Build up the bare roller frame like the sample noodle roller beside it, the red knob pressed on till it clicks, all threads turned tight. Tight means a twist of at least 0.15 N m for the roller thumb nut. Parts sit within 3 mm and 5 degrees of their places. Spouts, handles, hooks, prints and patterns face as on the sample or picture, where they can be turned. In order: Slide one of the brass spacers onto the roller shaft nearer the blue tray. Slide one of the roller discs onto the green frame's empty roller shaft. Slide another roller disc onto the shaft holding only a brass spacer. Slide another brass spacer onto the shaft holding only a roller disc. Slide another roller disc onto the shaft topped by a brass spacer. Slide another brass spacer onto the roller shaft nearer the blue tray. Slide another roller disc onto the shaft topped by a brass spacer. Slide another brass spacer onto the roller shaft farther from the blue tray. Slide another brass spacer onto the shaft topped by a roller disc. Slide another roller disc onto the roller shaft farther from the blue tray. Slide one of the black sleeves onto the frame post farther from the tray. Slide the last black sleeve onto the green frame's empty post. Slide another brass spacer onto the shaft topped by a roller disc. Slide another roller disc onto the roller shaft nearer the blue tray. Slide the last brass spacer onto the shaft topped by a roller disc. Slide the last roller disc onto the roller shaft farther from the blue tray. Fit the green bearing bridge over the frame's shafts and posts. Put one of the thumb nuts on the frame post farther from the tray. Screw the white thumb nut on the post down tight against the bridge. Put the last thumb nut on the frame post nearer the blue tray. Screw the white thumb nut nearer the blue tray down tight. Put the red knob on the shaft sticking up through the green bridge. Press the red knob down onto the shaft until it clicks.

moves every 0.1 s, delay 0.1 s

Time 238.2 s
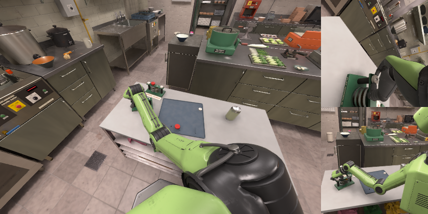C548 R449637391518589543408499540010t517529606i517565608m507544574r490540566e500613304 E472549

R501500500499501500500t500502499i501495498
R501500501495505502500t501511495i503486494m500500498r500500498
R500500501490511505500t502518490i504479488m500500497r500500497
R501500501488515507500t502518491m500500497
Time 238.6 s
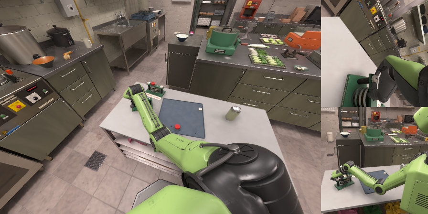C548 R449638391518592535412499547009t517530606i519564608m507544572r490540564e500611306 E472549

R501500501487516508500t502520489i503479487m500500497r500500497
R501500500488517508500m500500497r500500497
R501500500489518509500m500500497
R501500500490518509500t502520488m500500497r500501497
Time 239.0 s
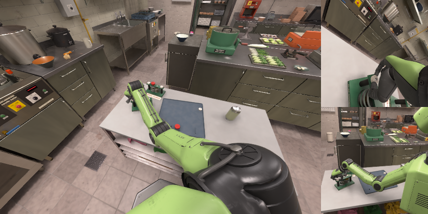C548 R449638391513598516424499565008t518531606i519564608m507544569r490540561e499608309 E472549

R501500500491518509500
R501501500491519510500m500500497r500501497
R501501500492519511500
R502501500493518511500m500500497r500501498
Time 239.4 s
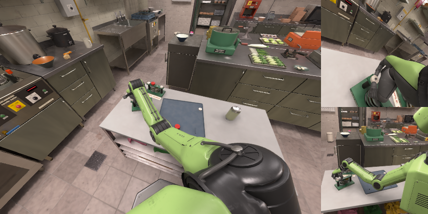C548 R449638391500600500446500584008t518531607i519564608m507544565r490542557e500608310 E472549

R502501500494518511500
R501501500495517511500
R501500500496514510500
R501500499498509506500
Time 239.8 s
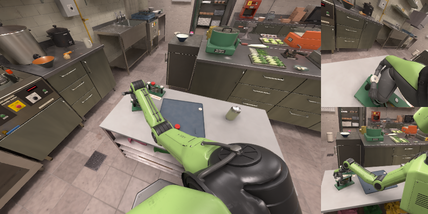C548 R449638390483598495470500595008t518530607i519563608m507544563r490542556e502610309 E472549

hold
hold
Rt502516491i502484491m500501500
Rt500506497i500494497
R499500500t500499500i500501500m500499500
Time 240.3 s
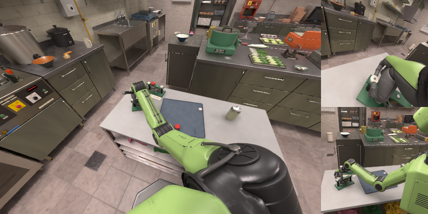C548 R449638390479598495475500597008t518530607i520563608m507545563r490542556e503611309 E472549

Rt499498500i499502500m500499500
Rt499496501i500504500
Rt499495500i500504500
Rt499495500i499504500m500500505r500499504
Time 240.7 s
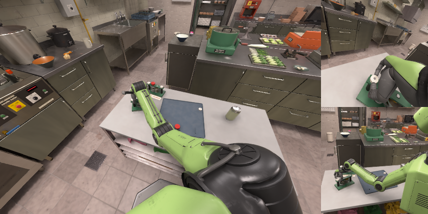C548 R449638390479598494475500597013t518527607i519566608m507544563r490542556e503611309 E472549

Rm500499507r500499505
Rt500499499m500499507r500499505
R500500500500500500500i499500500m500500506r500499505
Ri499500500r500499505
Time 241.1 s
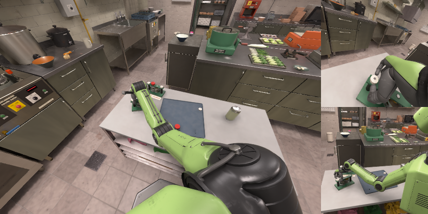C548 R449638390479598494474500597018t517523606i518570608m507543571r490541562e503611309 E472549

Rm500501503
hold
hold
R499499499502494496500
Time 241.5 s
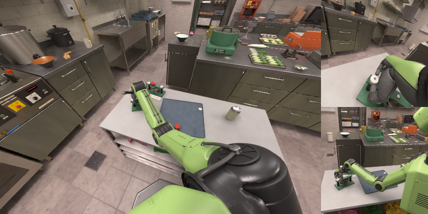C548 R449638390479598494474500597018t517523606i517570608m507544574r490540566e503611309 E472549

R499499499503487491500
R498499500504484489500
R498500500505482488500
R499500499506481488500
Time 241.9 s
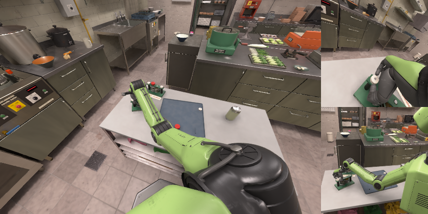C548 R449638390495600497453500588018t517523606i517570608m507544574r490540566e501608310 E472549

R499499499507481489500
R499500499508482490500
R499500500509482490500
R499500499509482491500
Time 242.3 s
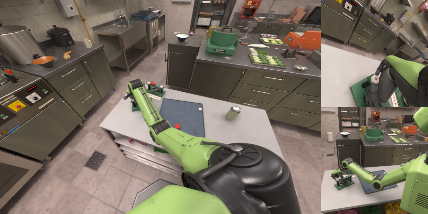C548 R449638391510599510430500571018t517523606i517570608m507544574r490540566e499608310 E472549

R499500499510482491500
R499500499511482491500
R499500499512483492500t500504500i500496500
R499501498512485493500t500505500i500495500
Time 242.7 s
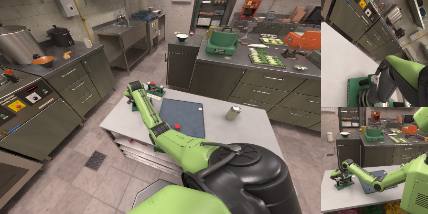C548 R449638391518594530414500550017t517524606i517569608m507544574r490540566e499610307 E472549

R500500499511488495500i501495500
R500500499507493497500t500503500i500495500
Ri500500499
Rt500502500i500501499
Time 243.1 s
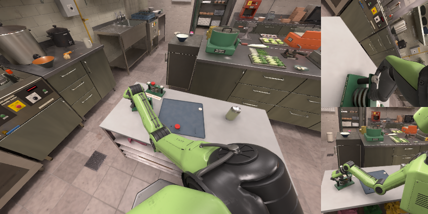C548 R449637391518589543408500540010t517529606i517565608m507544574r490540566e500613304 E472549

R501501500499501500500t500501499i501495498
R501500500495505502500t501510495i502486494m500500498r500500498
R500500501490511505500t502517492i504480490m500500497r500500497
R501500501488515507500t502519490i504479487m500500497
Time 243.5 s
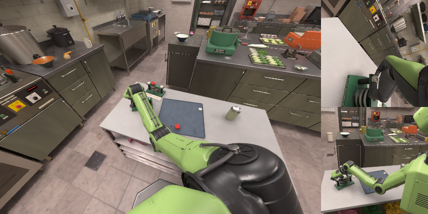C548 R449638391518592534412500547009t517530606i518564607m507544572r490540564e500611306 E472549

R502500501488517508500t503521489i505479487m500500497r500500497
R502500501488517508500t503518490i504480488m500500497r500500497
R501500501489518509500t503520489i504478486m500500497
R501500501490518510500m500500497r500501497
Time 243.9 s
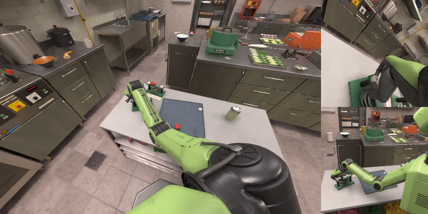C548 R449638391512598513427500568008t518530606i518564608m507544569r490540560e499608310 E472549

R502500501491519510500m500500497
R502500501492519510500m500500497r500501497
R502501500493519511500
R502501500493519512500m500501497r500501498
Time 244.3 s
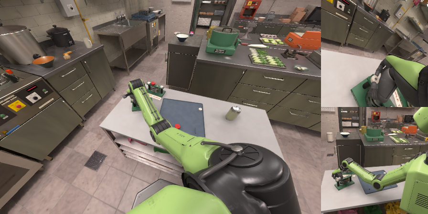C548 R449638390498600500448500586008t518530606i518564608m507544565r490542557e501608310 E472549

R502501500494519512500
R502501500495517511500
R502501500496515510500
R501500500498509507500
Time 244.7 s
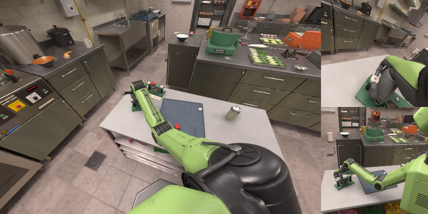C548 R449638390481598494472500596009t518530606i518564608m507545563r490542556e502610309 E472549

hold
hold
hold
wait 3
Rt502518491i504481488r500501500
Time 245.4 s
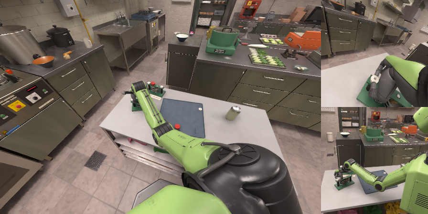C548 R449638390479598494474500597009t518530606i518564608m507545563r490542556e503611309 E472549

Rt500508497i501491496
R500500500t500499500i500501500r500499500
Rt500498500i500502500r500499500
R500501500t500497500i500504500
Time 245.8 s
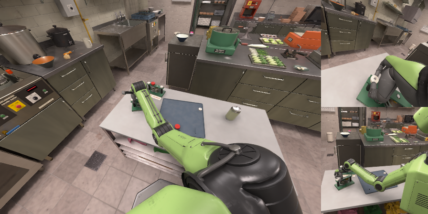C548 R449638390479598494474500597011t518529607i518565608m507545563r490542556e503611309 E472549

Rt500496500i500504500
Rt499495500i500504500m500499504r500499504
Rt499497500m500499506r500499505
Rt499499500m500500507r500499505
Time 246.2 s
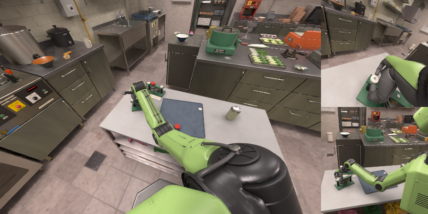C548 R449638390479598495474500597018t518524606i518569608m507544566r490541559e503611309 E472549

Ri499500500m500500506r500499506
R500499500m499500505
hold
Rm500500502r500500502
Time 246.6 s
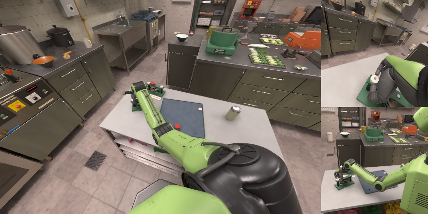C548 R449638390479598495474500597017t517524606i517570608m506544574r490540566e503611309 E472549

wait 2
R499500500501494496500
R499500500503487491500
R499499499505483489500
R499500499505482489500
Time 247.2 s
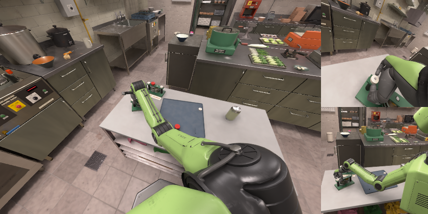C548 R449638390490599496459499591017t517524606i517569608m506544574r490540566e501609310 E472549

R499500499506482489500
R498499500507482489500
R498499500508481489500
R499499499508481490500
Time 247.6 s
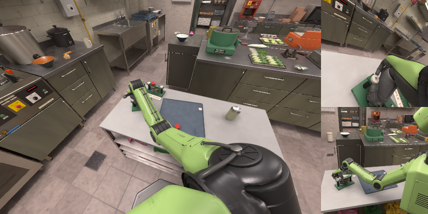C548 R449638390505600505438500579017t517524606i517569608m506544574r490540566e500607310 E472549

R500500499509482491500
R499500499510482491500
R499500499511482492500
R499500499512483492500t500504500i500495500
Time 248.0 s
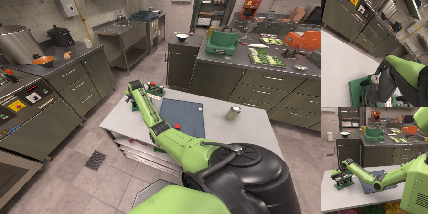C548 R449637391517595525417500556017t517524606i517569608m506544574r490540566e499609308 E472549

R500501498512485493500t500505500i501495500
R500500499511488495500i501495500
R500501499507493497500i500499500
Rt500502500
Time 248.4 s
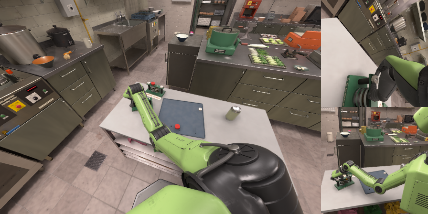C548 R449637391518589542409500541011t517529607i518565608m506544574r490540566e500613304 E472549

Rt500502500
R500500500499501500500t500503500
R500500500495505502500t501502499i501495498r500500499
R500500501490511505500t502511494i503486493m500500498r500500497
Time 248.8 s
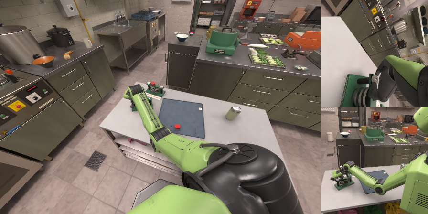C548 R449637391518589541409500541009t517530607i517566608m506544574r490540566e500612305 E472549

R501500502488515507500t502518489i504480488m500500497
R501500501488516508500t502514493i503485492m500500497r500500497
R501500501488517508500t501510495i501489495m500500497r500500497
R501500500489518509500t501511494i500488494m500500497
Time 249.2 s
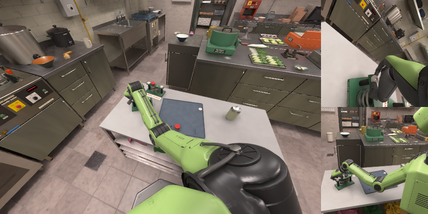C548 R449638391514597518422500563008t518531606i519564607m507544570r490540562e499608309 E472549

R501500500490518509500t501514493i501486493m500500497r500500497
R502500501491518510500t502516492i503484492m500500497r500501497
R502501501492519510500t502518490i504482490m500500497
R502501500493518511500t502521488i503480488m500500497r500501497
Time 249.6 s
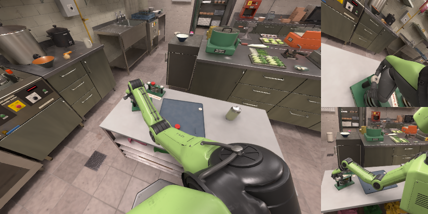C548 R449638390502600502443500582008t518531606i518564607m507544566r490541559e500607311 E472549

R502501500494518511500i504479488m500500497
R502501500494518512500t502522488r500501498
R502501500495517511500m500501498
R502502500496515510500
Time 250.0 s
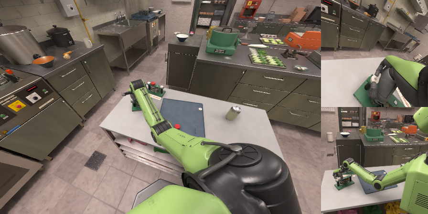C548 R449638390487599495464500593008t518531606i518564608m507544564r490542556e502609310 E472549

R501502500498509506500
hold
hold
R500500500500500500500
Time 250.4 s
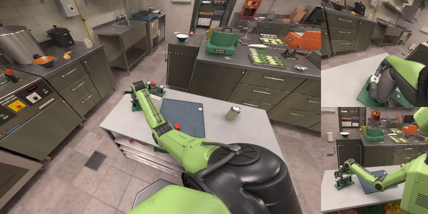C548 R449638390479598494475500597009t519530607i518563608m507545563r490542556e503610309 E472549

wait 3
Rt501520490i504482490r500501500
R500501500t500509496i501492496
R501502500t500499500i500501500r500499500
Rt500498500i500502500r500499500
Rt500496500i500503500
Rt499496500i499504500
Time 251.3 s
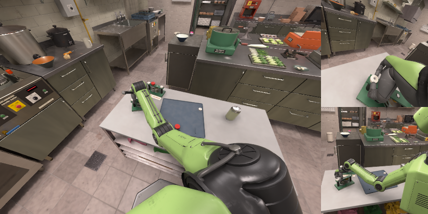C548 R449638390479598494475500597012t519528607i518566608m507545563r490542556e503611309 E472549

Rt499496500i499505500m500499504r500499504
Rt499497500m500499506r500499505
Rt499499500i500501500m500500506r500498506
R499500500m500500506r500499506
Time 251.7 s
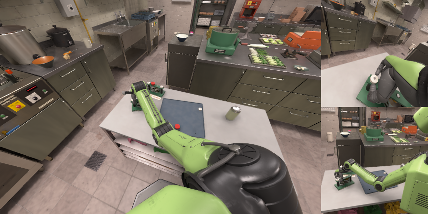C548 R449638390479598494475500597018t517524607i517570608m507544569r490540562e503611309 E472549

Rm500500505
R500499500m500499504
Rr500500501
Rm500500501
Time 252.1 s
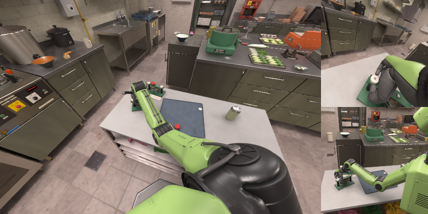C548 R449638390479598494474500597017t517524607i517570608m507543574r490540565e503611309 E472549

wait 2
R499500500501495496500
R499500500503488492500
R498499500504484490500
R499500499505483489500
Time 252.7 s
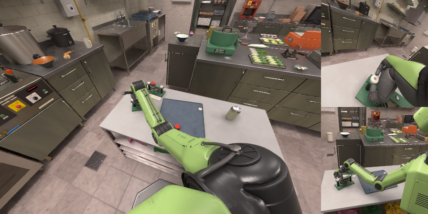C548 R449638390487599495464500593017t517524607i517570608m507544574r490540565e501609310 E472549

R499500499506482489500
R498499500507481489500
R498499500508481489500
R499500499508482490500
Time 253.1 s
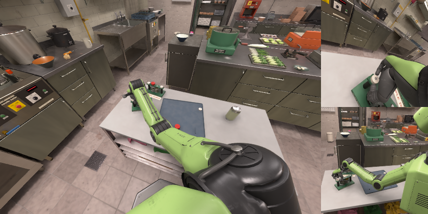C548 R449638391504600504439500579017t517524607i517570608m507544574r490540565e500607310 E472549

R500500499509482491500
R499500499510482491500
R499500498511482491500
R499500498512483492500t500503500i500497500
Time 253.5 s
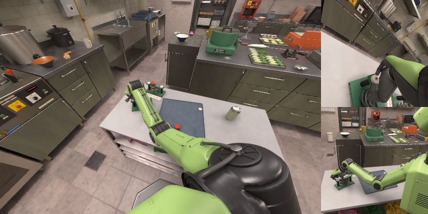C548 R449638391515597521420500560017t517524607i517570608m507544574r490540565e499609308 E472549

R499501499512485493500t500505500i500495500
R500500499512487494500i500495500
R500500499508491496500i501495500
R500501500t500502500i500499500
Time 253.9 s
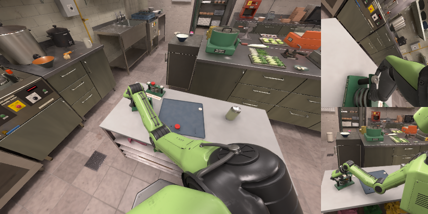C548 R449637391518589541409499541011t517529607i517566608m507544574r490540565e500613304 E472549

hold
Rt500504498i501493497
R501500500496504502500t501512493i503484492m500500497r500501498
R501500501491510504500t503520489i505478487r500500497
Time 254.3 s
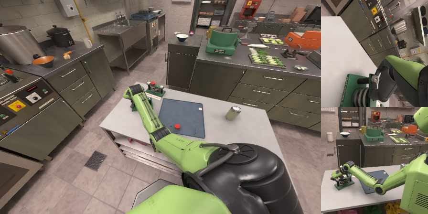C548 R449637391518589542409500540008t517530606i518564608m507544574r490540565e500612305 E472549

R501500501488514506500t503520489i505478486m500500497
R501500501487516508500t503522489i505477486m500500497r500500497
R501500501488518509500m500500497r500500497
R501501501489518509500t503521488m500500497
